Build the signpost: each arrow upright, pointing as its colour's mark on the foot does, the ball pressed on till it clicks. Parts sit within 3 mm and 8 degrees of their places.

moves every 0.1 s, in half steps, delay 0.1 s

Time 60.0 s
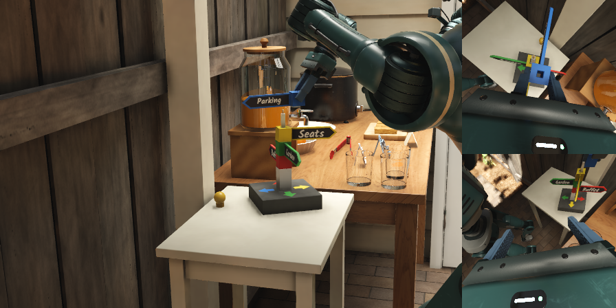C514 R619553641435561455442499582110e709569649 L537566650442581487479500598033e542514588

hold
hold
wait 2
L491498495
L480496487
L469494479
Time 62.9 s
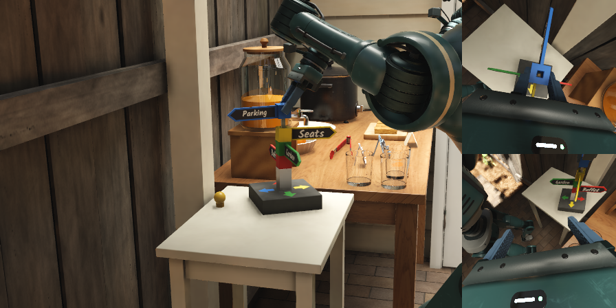C514 R619553641435561455442499582110e709569649 L528573644442581488480500598033e532516582

L500510498
L500510498
L500512498
L500512498
L502512498
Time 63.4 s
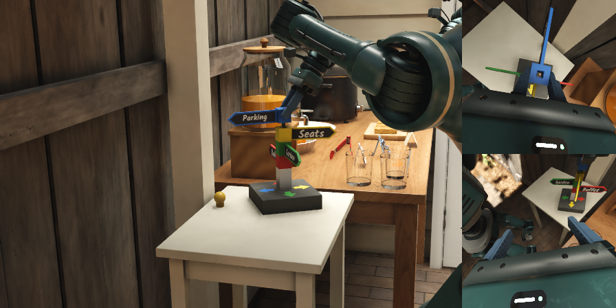C514 R619553641435561455442499582110e709569649 L527576644442581488480500598033e531517582

L502510498
L502512498
L502512498
L502512498
L502510498
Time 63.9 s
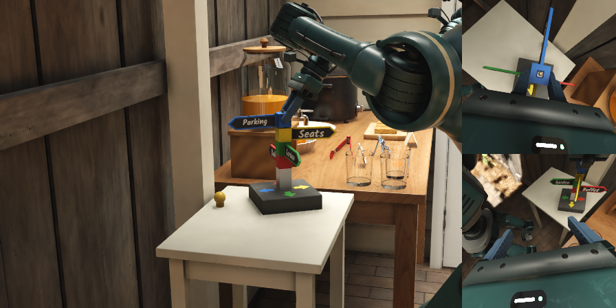C514 R619553641435561455442499582110e709569649 L527579644442581488480500598033e531518583

hold
hold
L500500500500500500500
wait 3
L500500500500500500522
hold
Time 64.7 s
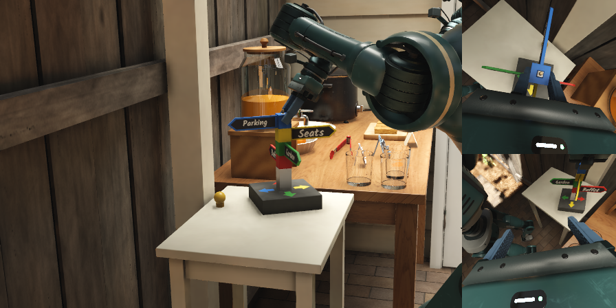C514 R619553641435561455442499582110e709569649 L527579644441580488480500598037e532518583

hold
hold
hold
L508492501498500498500
L516480502
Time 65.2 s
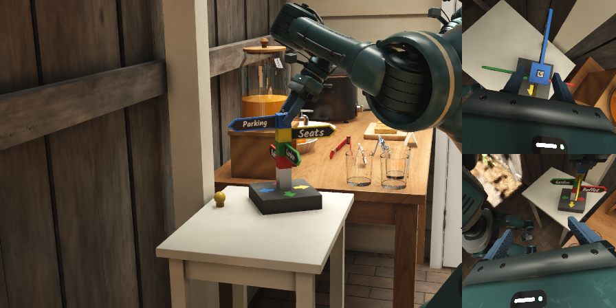C514 R619553641435561455442499582110e709569649 L528579644442580488480500598055e532518583

L528456502500502500500
L537436497500504500500
L522438473500516502500
L496456443500528502500
L468484425502534502500
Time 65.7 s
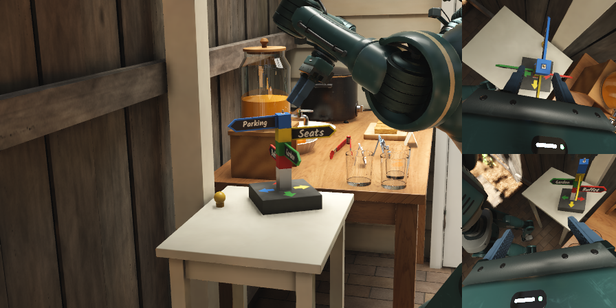C514 R619553641435561455442499582110e709569649 L533566638440580495491500600055e530509577

L452512423500534502500
L440538437500534502500
L432554450500534502500
L431566470500530502500
L433574485502528502500e459534450
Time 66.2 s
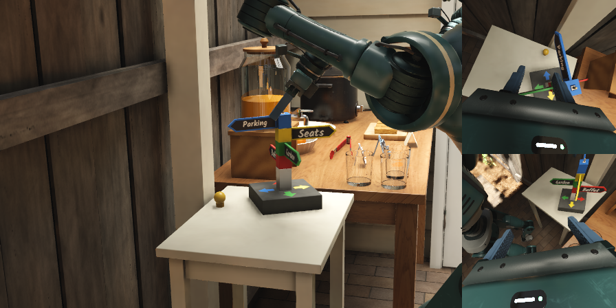C514 R619553641435561455442499582110e709569649 L517576623440579514522500597055e511512556

L436580497502530502500
L439582506502532502500
L446576511502534502500
L454570514502536502500
L464562515502538502500e477550464
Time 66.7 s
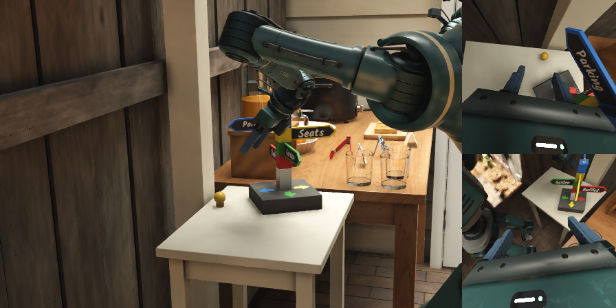C514 R619553641435561455442499582110e709569649 L502597624445577532551500586055e503523546

L469558518502536502500e480550469
L469562522504536501500
L470564526504536501500e489552480
L470566528502530500500e493552493
L473560531502522500500e500542514
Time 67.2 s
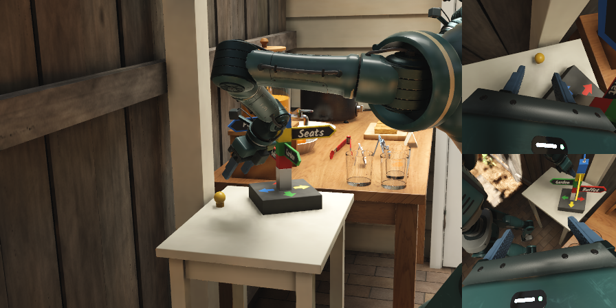C514 R619553641435561455442499582110e709569649 L493614630457576549575500566055e499537540

L478548527502512500500
L485534520502506500500
L492518513
L497506506500500500500
hold
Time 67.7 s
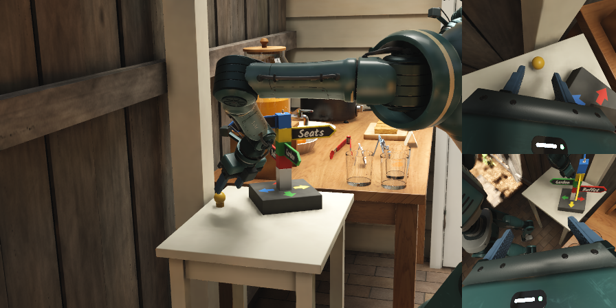C514 R619553641435561455442499582110e709568649 L489622635460575552579500561055e500542544

hold
hold
L493512507
L484526514
L479540523
L476544527
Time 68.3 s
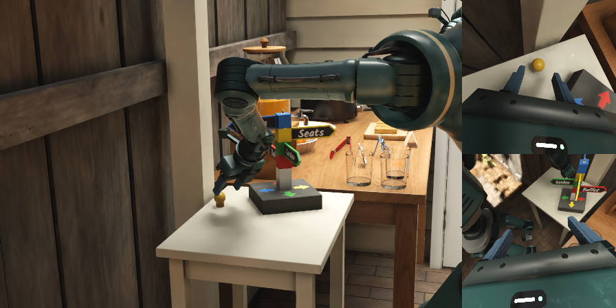C514 R619553641435561455442499582110e709568649 L487625637460575552579500561055e501545547

L480540525
L485528518e511512526
L493514509e506504515
hold
L500500500
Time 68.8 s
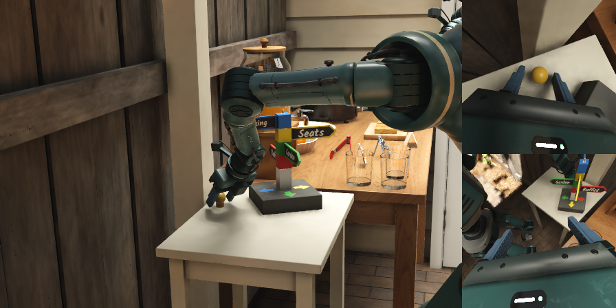C514 R619553641435561455442499582110e709568649 L483632642460575552579500561055e503548553

hold
L500500500500500500460
L500500500500500500460
L500500500500500500460
L500500500500500500460
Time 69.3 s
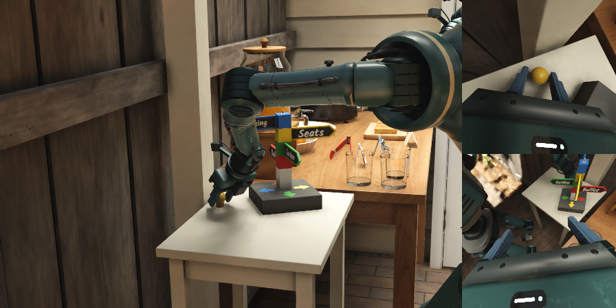C514 R619553641435561455442499582110e709568649 L483632642460575552579500561034e503548553

L500500500500500500466
hold
L500498498
L500482498
L501460496
L504434488500502500500
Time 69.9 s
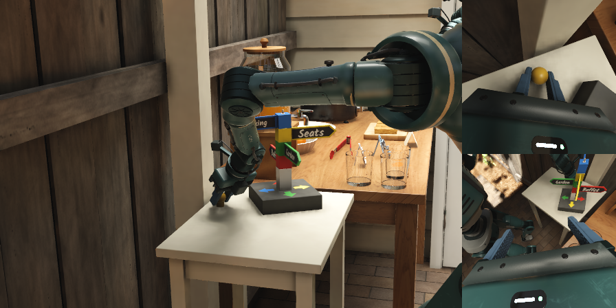C514 R619553641435561455442499582110e709568649 L483630642460575552579500561030e502546551

L509412477e483456447
L515400466500504500500
L522402457500506500500
L531404454500508502500
L541406453500508502500
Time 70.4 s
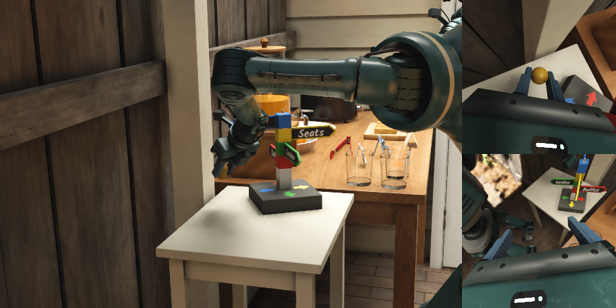C514 R619553641435561455442499582110e709569649 L488606633462575554582500558030e498534534

L552412459500508500500e500460443
L564416465500508500500e504460458
L574426478498510500500e505464477
L582430491498512500500e507466495
L588436508498512500500e509464521
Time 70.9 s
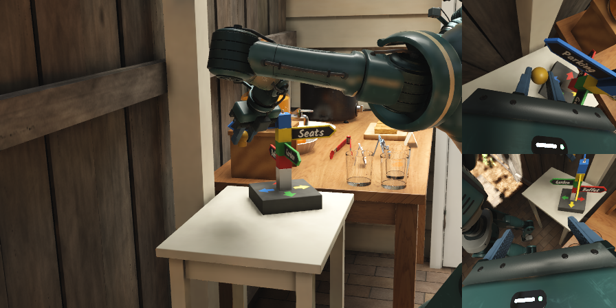C514 R619553641435561455442499582110e709569649 L504584625466575557586500551030e499525525

L590440523500512500500e513462540
L586448532500512500500e515460549
L579452539500514500500
L565460541500512498500
L549468537500510498500
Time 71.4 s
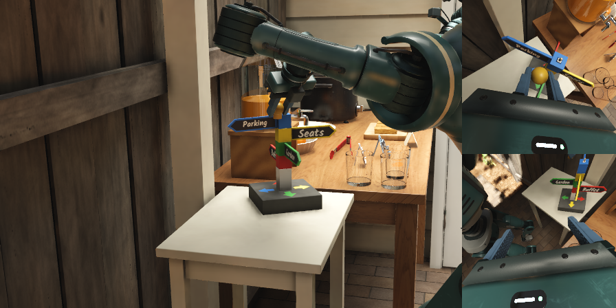C514 R619553641435561455442499582110e709569649 L527569632473575560591501540030e503515537

L534478529500508500500
L523486521500506500500
L512492512
hold
hold
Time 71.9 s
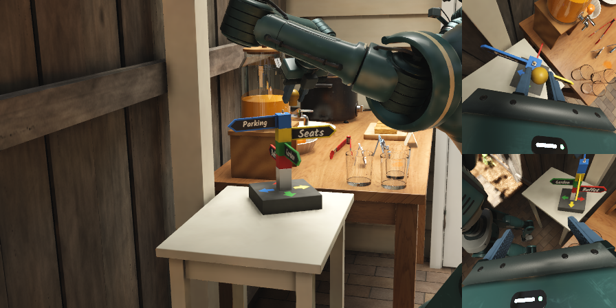C514 R619553641435561455442499582110e709569649 L534565638476575561593500536030e506513543

hold
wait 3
L490500511
L483502522
L478504529e502500512
L475504531e504500515
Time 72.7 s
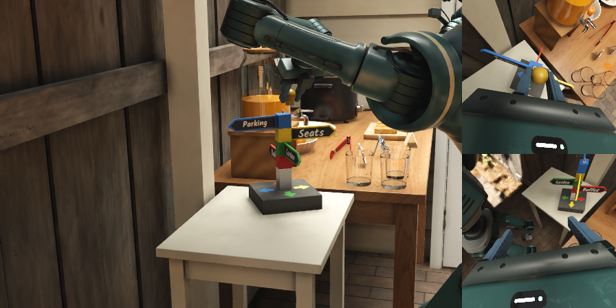C514 R619553641435561455442499582110e709569649 L530565642476575561593500536030e506514544

L480506525
L488510516
L495508507
L500508502
hold
